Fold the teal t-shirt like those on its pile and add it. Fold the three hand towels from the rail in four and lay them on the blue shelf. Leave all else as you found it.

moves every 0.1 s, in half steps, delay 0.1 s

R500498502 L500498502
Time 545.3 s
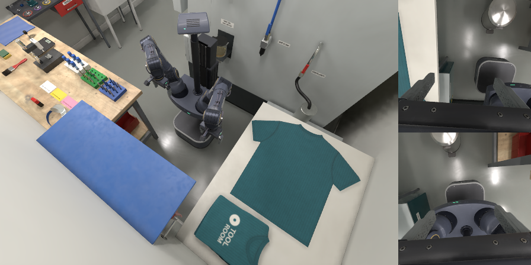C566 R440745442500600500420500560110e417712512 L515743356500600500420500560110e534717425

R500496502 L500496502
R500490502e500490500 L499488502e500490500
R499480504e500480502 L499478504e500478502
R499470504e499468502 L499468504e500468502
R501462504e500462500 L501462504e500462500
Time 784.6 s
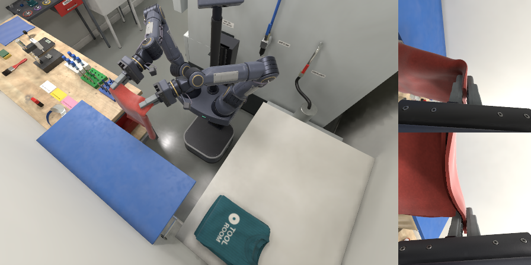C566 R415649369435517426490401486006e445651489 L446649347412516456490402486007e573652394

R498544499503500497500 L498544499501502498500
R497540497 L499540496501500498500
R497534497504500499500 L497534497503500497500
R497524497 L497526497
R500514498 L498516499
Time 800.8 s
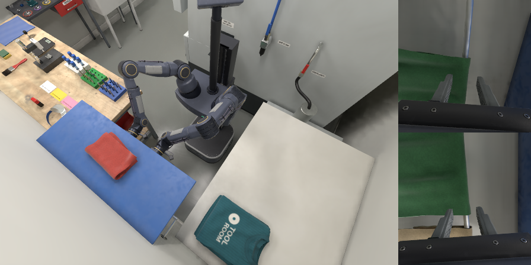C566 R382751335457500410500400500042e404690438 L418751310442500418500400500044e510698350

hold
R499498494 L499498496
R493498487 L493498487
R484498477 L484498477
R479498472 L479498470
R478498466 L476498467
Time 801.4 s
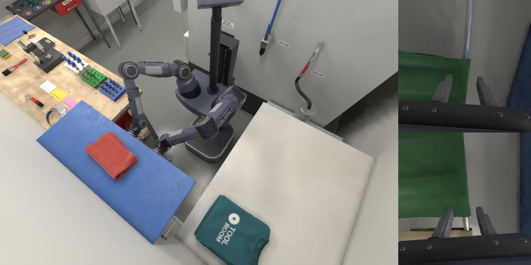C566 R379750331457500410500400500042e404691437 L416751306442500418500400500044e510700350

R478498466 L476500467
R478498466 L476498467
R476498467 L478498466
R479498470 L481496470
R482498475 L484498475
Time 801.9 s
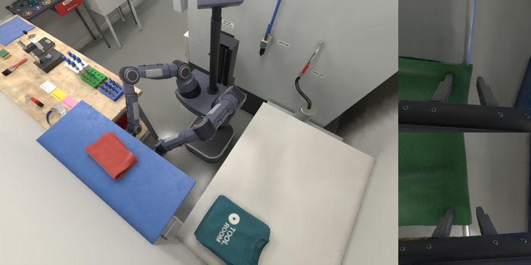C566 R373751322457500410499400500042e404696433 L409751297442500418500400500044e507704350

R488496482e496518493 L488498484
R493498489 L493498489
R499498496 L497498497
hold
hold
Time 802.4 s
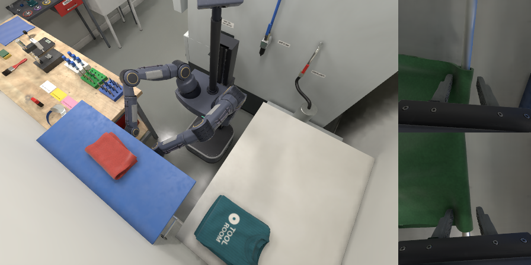C566 R370751319457500410500400500042e404699431 L406751293442500418500400500044e505707350

R502498501500500502497 L502498501500500500496
hold
hold
hold
R502496501500500500496 L502498501500500500496
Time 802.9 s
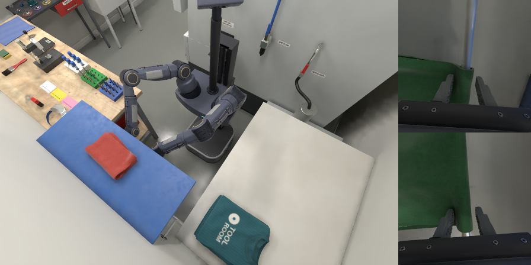C566 R370751319457500410500400500039e404699431 L406751293442500418500400500040e505707350

hold
R502498501500500500496 L502496501500500500496
hold
R502498501500500500496 L502498501500500500496
hold
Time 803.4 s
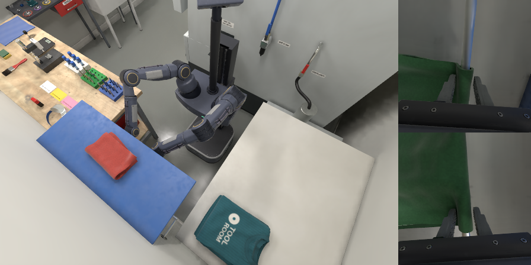C566 R370751319457500410500400500028e404699431 L406751293442500418499400500028e505707350

R502496501498500500497 L502498501500500502497
hold
hold
R502496501500500500500
R502496501500500500496 L502498501500500500496
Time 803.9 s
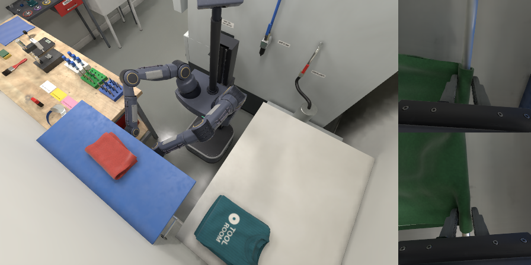C566 R370751319457500410500400500025e404699431 L406751293442500418500400500026e505707350

hold
R502496501500500500496 L502496501500500500496
hold
hold
hold
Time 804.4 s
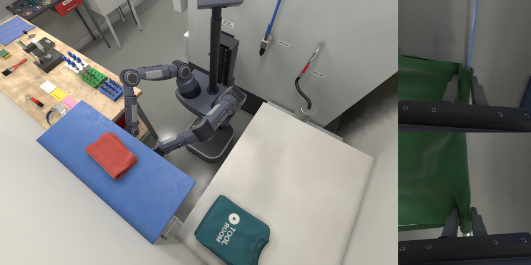C566 R370751319457501410499400500021e404699431 L406751293442501418500400499021e505707350

R502496501499500502496 L502496501498500500496
hold
hold
R502496501500500500500
R503496503 L505496503
R505494505 L506496507
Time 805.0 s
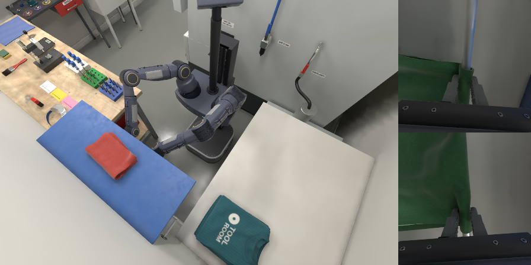C566 R370751319457500410500400500021e404699431 L406751293442500418499400500021e505707350

R506494507 L508496508
R509496510 L509496510
R509496512 L509496510
R509496510 L509496510
R509496510 L509498510
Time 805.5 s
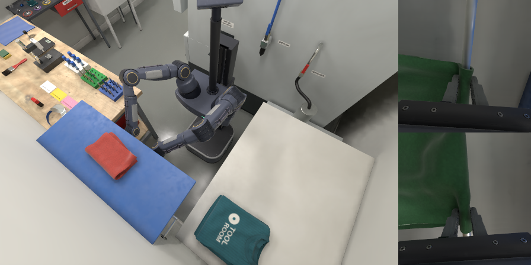C566 R371751320457500410500400500021e404698431 L407751294442500418499400500021e506706350

R508494508 L508498508500500502506
R506494509498500500496 L508498506500500500506
R505496505 L507498504500500500506
R505498505500500500496 L508498506500500500506
R506498507 L506500507500500500506
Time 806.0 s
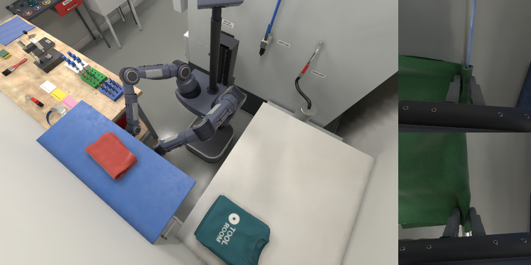C566 R372751322457500410500400500018e404697432 L408750296442500418500400500014e506705350

R508496506500500502496 L506500507500500500506
R508498508 L508500508500500500506
R508500508500500500497 L508498508500500500506
R506500509 L508496508500500500506
R506500509500500500497 L506498509500500500506
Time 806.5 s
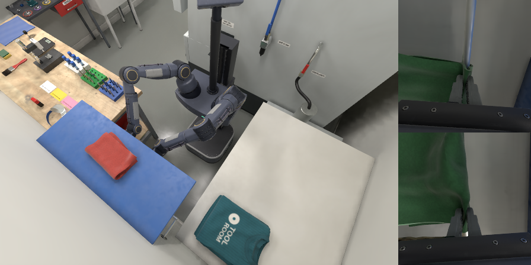C566 R374750323457500410500400500009e404695433 L410751298442500418500400500007e507704350

R508500508 L508498508
L506498507500500500506
R505498503
L502498501
hold
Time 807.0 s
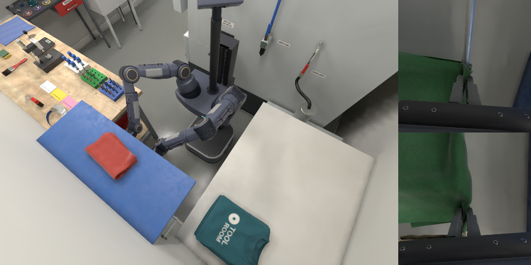C566 R375751325457500410500400500007e404695434 L411751299442501418499400500005e507703350

hold
hold
hold
hold
R503496505 L505498505500500500490
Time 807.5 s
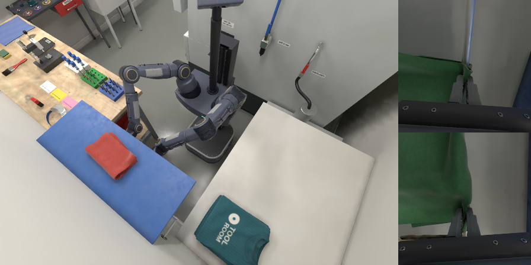C566 R375751325457500410500400500007e404695434 L411751299442501418499400500005e507703350

R507496511 L508496508
R512494518 L512494516
R518492523501500498500 L518492523502500500500
R521488528503500497500 L521490530504500499500
R526488533505500497500 L526486533505500497500
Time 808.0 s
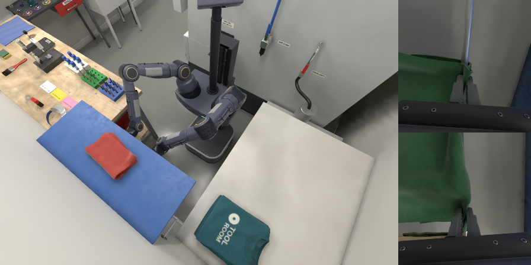C566 R377750328457501410499400499007e404692435 L413750302442501419499400499005e509701350

R529486536505500497500e504472524 L529488536505498497500
R530486540505500497500 L530486540505498497500
R530488542505500497500 L530488542505500495500
R532488542507500496500 L531486544507500494500
R532486542507500494500 L532486542507500494500
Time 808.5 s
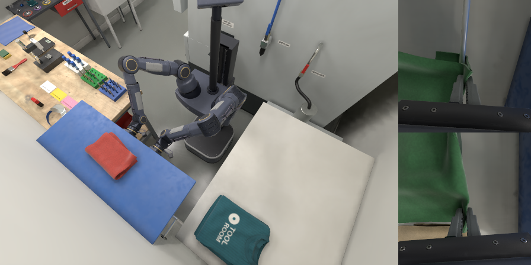C566 R383747337457507410496400495007e406684442 L419747312442507419496400495005e513693351

R532486542507500494500 L530488540507500496500
R532488542507500494500 L530488542507500496500
R532488540507500496500 L530488542507500494500
R530488542507500496500 L532488542509500494500
R530488542509500494500 L532488542509500494500
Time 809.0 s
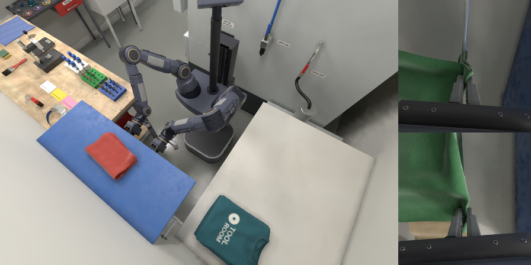C566 R391744348458514411492401488007e411674449 L427744322443514419492401489005e518685354

R532488542509500494500 L532488542509500494500
R532488542509500494500 L532488542509498494500
R532490540509500494500e523472538 L532490540509498494500
R530490540508500492500e524472540 L530488540511500493500
R530490540510500491500e527472537 L530490540510500491500
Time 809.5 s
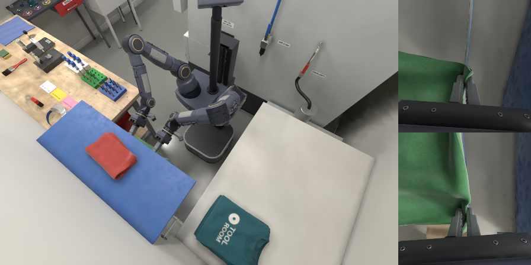C566 R398742358459523412487403481007e417666458 L435742333444523421487403481005e523677357

R529488536509500494500 L527490537509500494500
R525492529509500496500 L524492531507500494500
R520494524507500496500 L520494524507500494500
R514494517 L514494517
R509496512501500498500 L511496512503500497500
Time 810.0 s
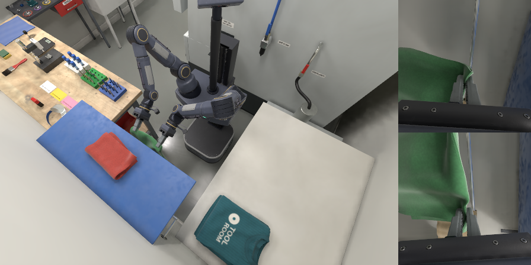C566 R405740367460532414481405473007e424659466 L441740342445532423481405474005e527671361

R506498507
hold
hold
hold
hold
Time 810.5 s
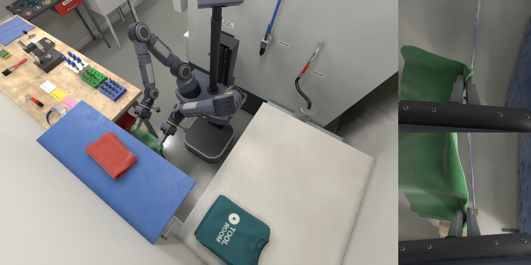C566 R406740369460533414480406473007e425659467 L442739343446534423480406473005e528670362

hold
hold
hold
hold
hold
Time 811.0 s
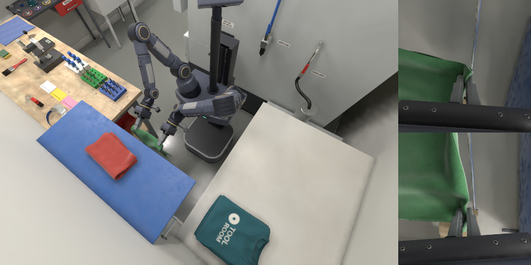C566 R406740368460533414480406473007e425659467 L442739343446534423480406473005e528670362

hold
hold
B498500504
B495501514
B491503527
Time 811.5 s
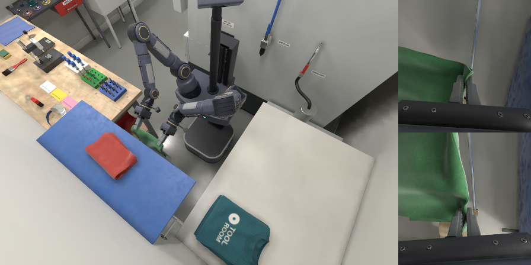C566 R406740368461533414480406472007e425659467 L442740343446534423480406472005e529670362

L505498503 B487504539
B482505549
B479505559
B476505568
B473506576
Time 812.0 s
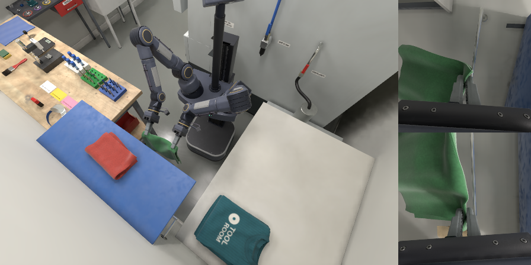C566 R426740358473533409484406470007e430658459 L465739338457534416484406470005e548670369

B472506579
B472506580
B471506582
B471507581
L500498502500498502500 B472507578
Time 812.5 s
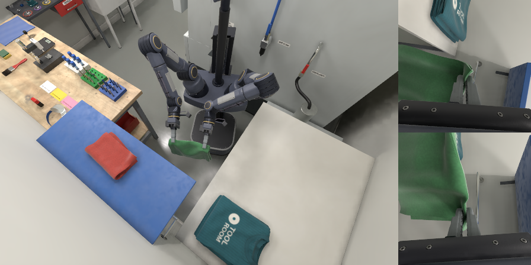C566 R467740346500533406493406467007e443659444 L510740338482534408493406467005e581670391

R500498502 L500498502 B474506573
B477505565
B481504554
B484504544
B488503533
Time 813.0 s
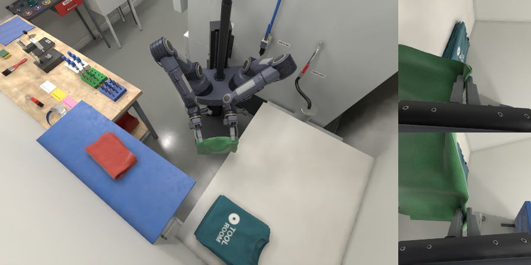C566 R504740346523533408502406466007e458659435 L548739349506534406502406466005e604670417

B493502521
B497501509
hold
hold
hold
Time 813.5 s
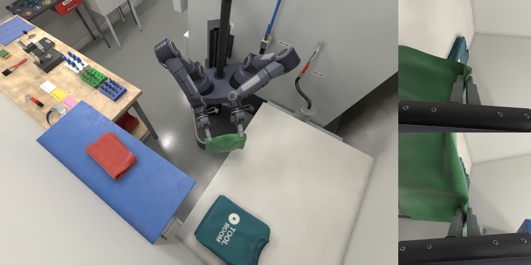C566 R514740348529533410504406466007e462659434 L558740353512534407504406466005e609670426

hold
hold
hold
hold
hold
